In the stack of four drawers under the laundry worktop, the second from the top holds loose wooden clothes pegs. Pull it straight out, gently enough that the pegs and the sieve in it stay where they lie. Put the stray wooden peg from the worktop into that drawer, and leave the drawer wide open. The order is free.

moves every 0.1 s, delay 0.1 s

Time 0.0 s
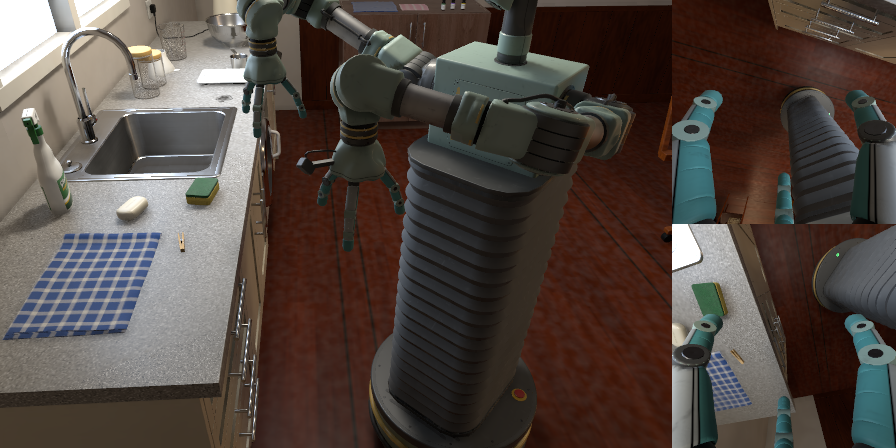C535 R460622528500600500574500433142t500418647i571541647m429541647e479569596 L508628434500600500426500567142t500582647i571459647m429459647e575581413

R502498500 L502499500
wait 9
R502500501 L502500500
R502504501e499505498 L502504500e498506501
R502511501e499512498 L502511500e498513501
R502518500e499520497 L502518501e498521502
R501526500e499526497 L502525501e498528502
R501531500e499531498 L502531500e498532501
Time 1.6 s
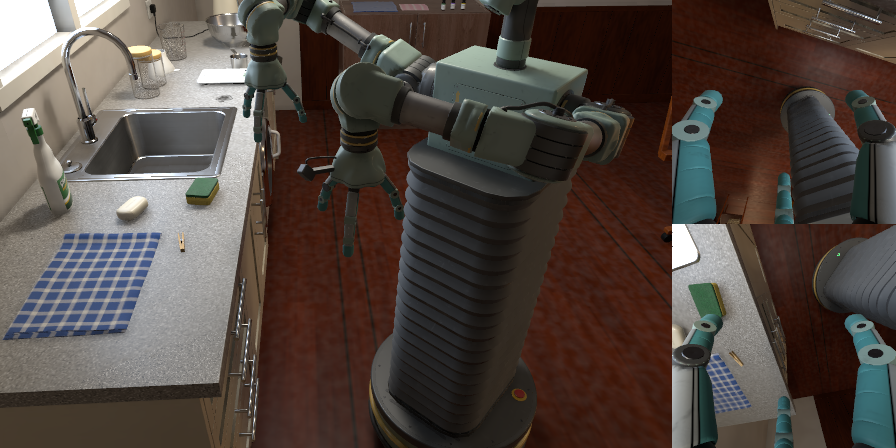C535 R460626528500600500574500433142t500418647i571541647m429541647e479572596 L508632434500600500426500567142t500582647i571459647m429459647e575584413

R501535500e498533498 L502535500e498535500
R502533500e498532498 L502534500e498534500
R502531500e498531498 L502531500e498533501
R502529500e499530498 L501529500e498531501
R502528501e499530498 L502529501e498531501
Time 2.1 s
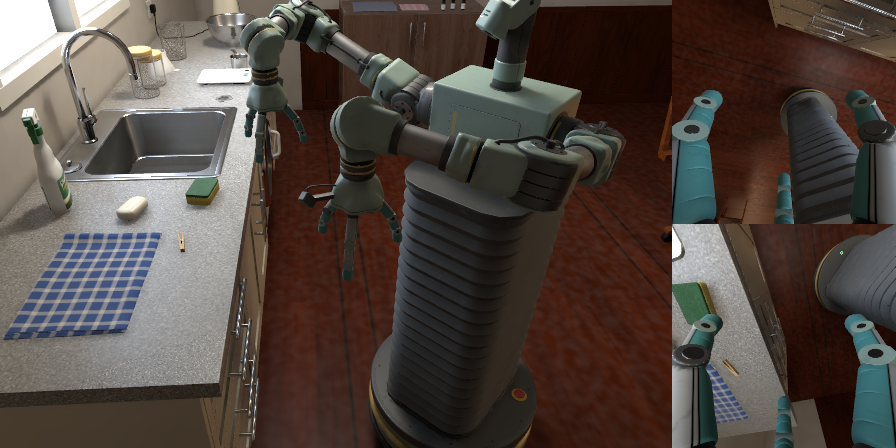C535 R460639528500600500574500433142t500418647i571541647m429541647e479584596 L508645434500600500426500567142t500582647i571459647m429459647e575596413

R502527501e499528498 L502527501e498530502
R502527501e499528498 L502528501e498529501
R502526500e499527498 L501526500e498528502
R502526500e499527498 L501527500e498529501
R502525500e499526498 L501525500e498528502
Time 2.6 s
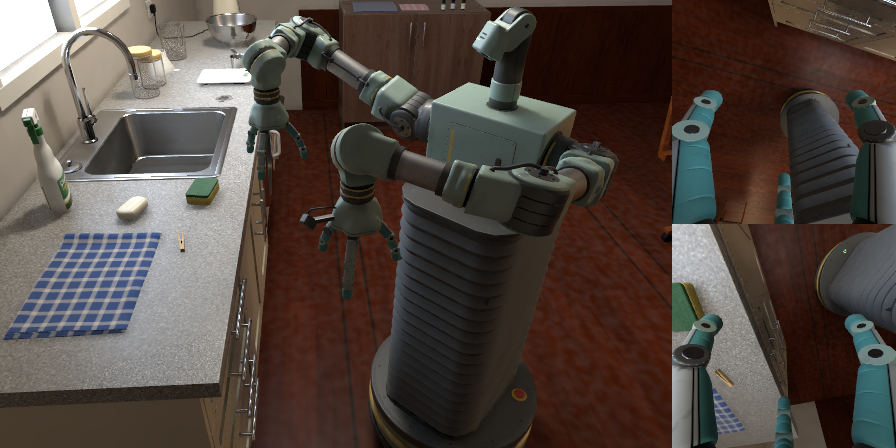C535 R460650528500600500574500433142t500418647i571541647m429541647e479595596 L508656434500600500426500567142t500582647i571459647m429459647e575607413

R502524500e500526498 L502524500e498527502
R502527500e499528498 L502527500e498529501
R501527500e499528498 L502527500e499529501
R501527500e499528498 L502527500e498529501
R501526500e499527498 L502526500e498529501
